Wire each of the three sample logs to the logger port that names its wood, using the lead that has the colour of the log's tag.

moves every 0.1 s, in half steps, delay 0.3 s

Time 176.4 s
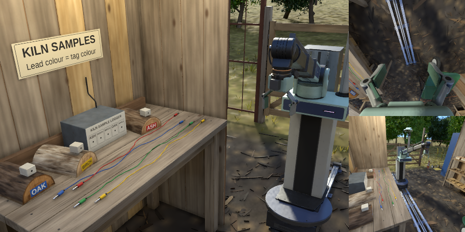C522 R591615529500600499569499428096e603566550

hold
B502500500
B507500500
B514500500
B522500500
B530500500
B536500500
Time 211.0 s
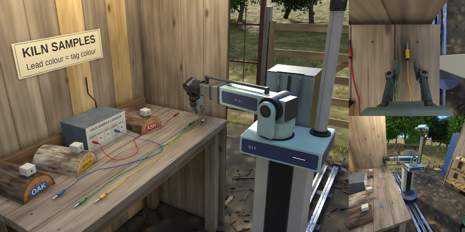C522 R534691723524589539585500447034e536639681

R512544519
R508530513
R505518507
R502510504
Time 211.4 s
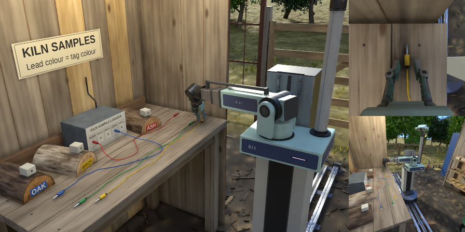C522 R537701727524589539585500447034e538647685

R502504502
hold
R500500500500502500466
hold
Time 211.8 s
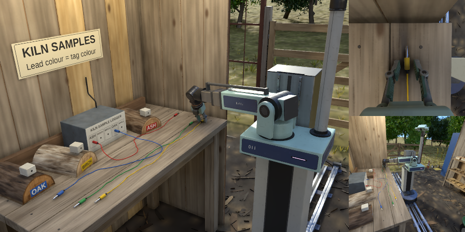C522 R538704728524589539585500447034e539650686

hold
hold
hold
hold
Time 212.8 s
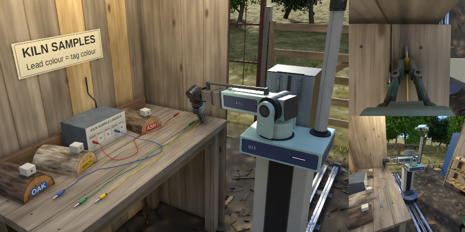C522 R537700728522589540587500451012e540645685

R407442428500464500500
R400454421500464500500
R398466419500462500500
R396474417500464500500
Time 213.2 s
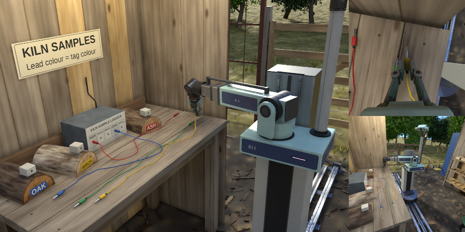C522 R527687720514589544595500469012e534635674

R394480417498464502500
R394482415498464502500
R392488418498462502500
R392492418500462500500
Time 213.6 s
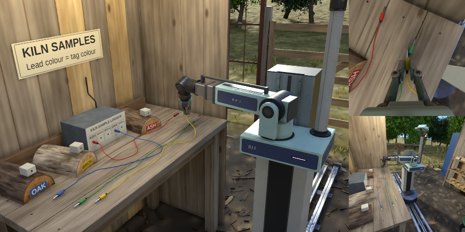C522 R509681705505588546600499491012e524631661

R392496418500464500500
R392498416500464500500
R390502418498464502500
R390504418498462500500
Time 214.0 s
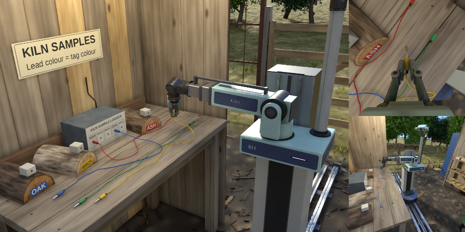C522 R490679690494589546599500514012e513629649

R390508420500462500500
R390510420500464500500
R390514420500464502500
R391516422498464502500
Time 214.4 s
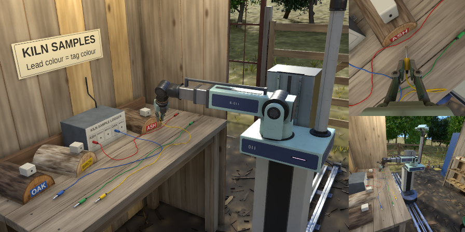C522 R470679676484589543593500536012e500629639

R389522424498464500500
R389526428498464500500
R394530436500462500500
R405532446500462500500
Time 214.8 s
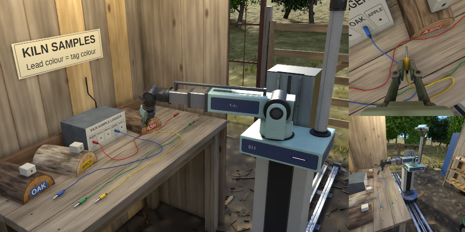C522 R450681661474589539583500556012e487632631

R418532465500464502500
R432530484498468502500
R446522502498476500500
R459512513500482500500
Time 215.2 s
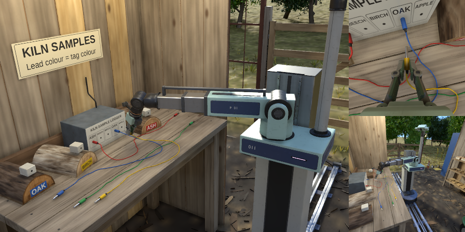C522 R432687651467589532568499573012e474637626

R472504515500490500500
R481500512
hold
hold
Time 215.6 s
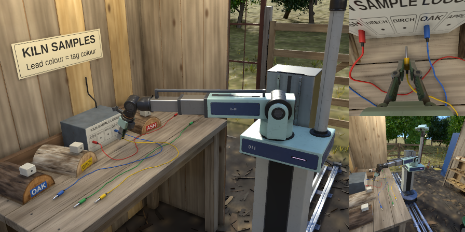C522 R422690651462589526557500582012e467639629

hold
hold
R491498509
R481498514
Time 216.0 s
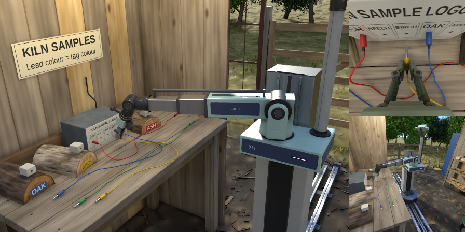C522 R420690652462589526556500583012e466639630

R474498519500498500500
R474500519
R478500517
R479500514
R481500512
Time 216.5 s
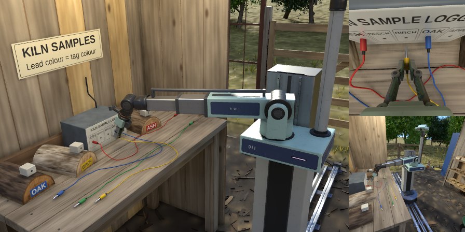C522 R417690654462589526555500583012e463639633

R479500514
R478500515
R474500517
R470500520
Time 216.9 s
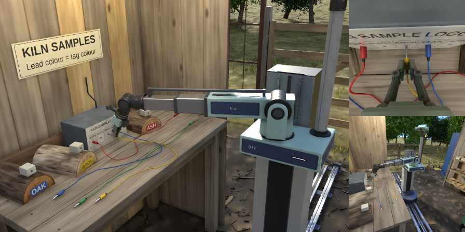C522 R414690657461589525555500583012e459639636

R464500524
R468500522
R470502521
R477502515
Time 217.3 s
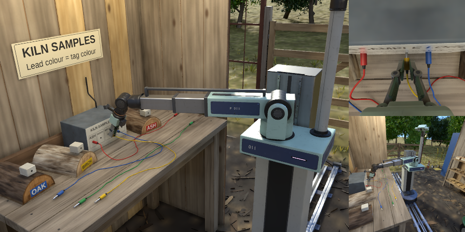C522 R410690659462589525555500583012e455639638

hold
hold
R491500507
R496500502
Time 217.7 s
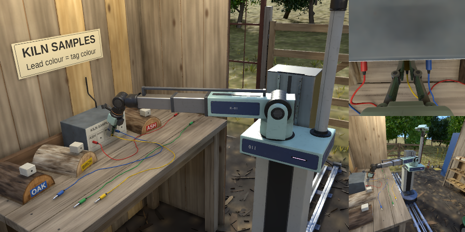C522 R408690661463590525555500583012e452639640

R500498502
R502498500
hold
hold
R502498500500500500521
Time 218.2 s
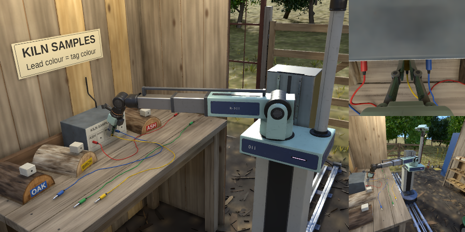C522 R408690661462589525555500583012e453639639

hold
hold
hold
hold
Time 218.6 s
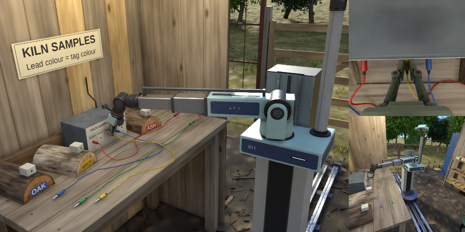C522 R408690661462589525555500583017e454638639

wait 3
R507486495
R513468492500502500500
R522442496502512500500
R527422505502522500500
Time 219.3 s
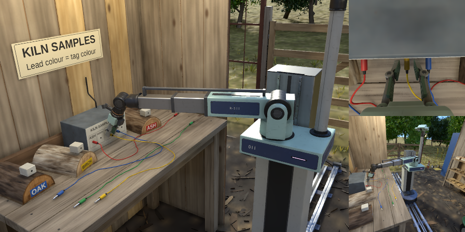C522 R408690661462589525555500583034e454638639

R541408524502530502500
R557406542500534500500
R574416564500538500500
R581430577500538500500
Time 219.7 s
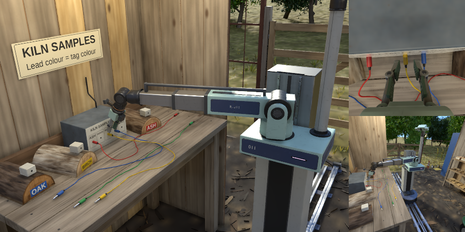C522 R412679661464589529562499579034e457627637

R587448589502538500500
R587462593502538500500
R588472599502538500500
R588482601502538500500
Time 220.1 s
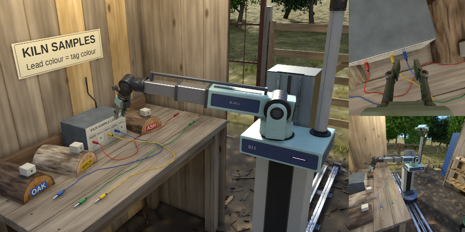C522 R425665672471589536578500563034e466616644

R590490601502538500500
R588496601502538500500
R588502601502538500500
R588508603502538500500
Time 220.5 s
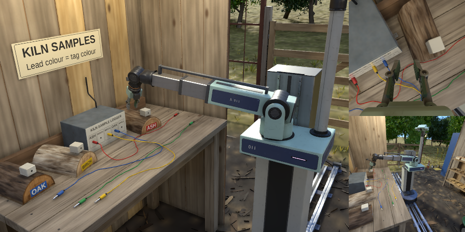C522 R441660689480588543590500543034e476613656

R588514603502538500500
R586518603502538500500
R584524601502540500500
R584530601502540500500
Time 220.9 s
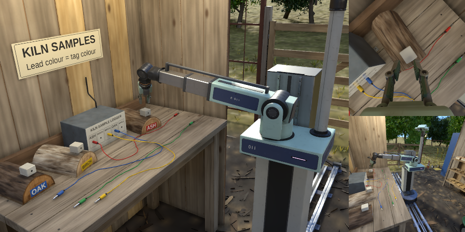C522 R457660708491588547598500521034e484614670

R582538599502538500500
R580544598502538500500
R577554594502538500500
R572562588502538500500
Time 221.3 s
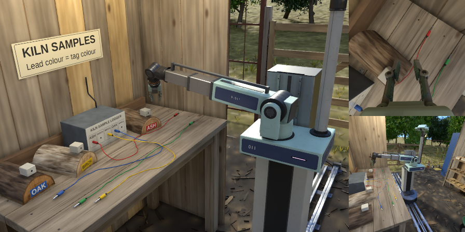C522 R472665726502587549600500496034e491619685

R561570576502538500500
R547572561502536500500
R531566541500534500500
R521554526500530500500
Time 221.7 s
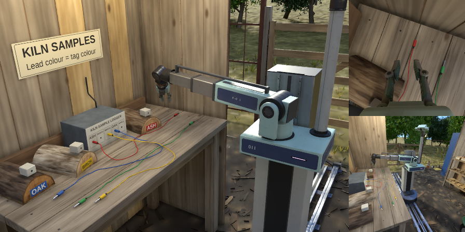C522 R486675742513587547596500473034e497628700

R512538515500520500500
R505524509
R502510504500504500500
R500504502
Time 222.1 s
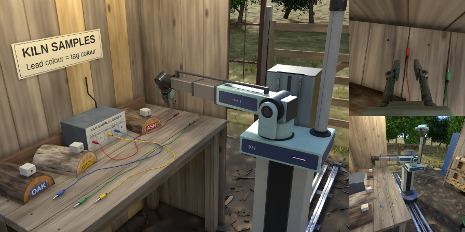C522 R491686750523587544589500454034e496637707

hold
hold
R505520509
R510538519
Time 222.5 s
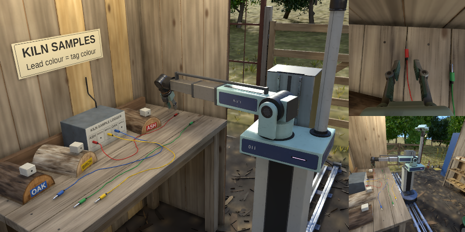C522 R492688751524587544588500452034e496638708

R515556528
R516558530500502500500
R515554526
R510544521
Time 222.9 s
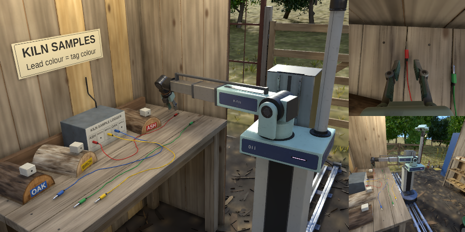C522 R493692753524587543588500452034e497643710

R508530515
R505518509
R503510506
hold
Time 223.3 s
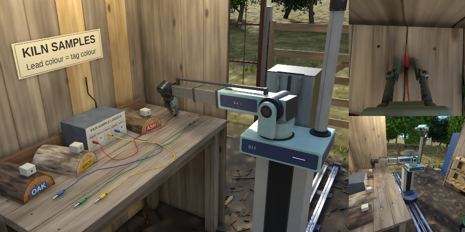C522 R495702757524587543587500451034e498650714

hold
R500500500500500500466
hold
hold
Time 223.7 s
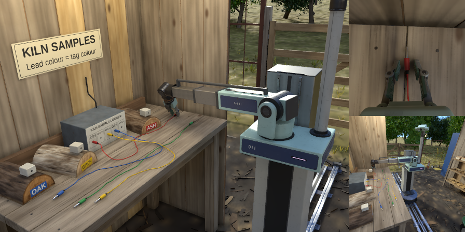C522 R496703758524587543587500451034e498651715

hold
hold
hold
R500484500500494500500
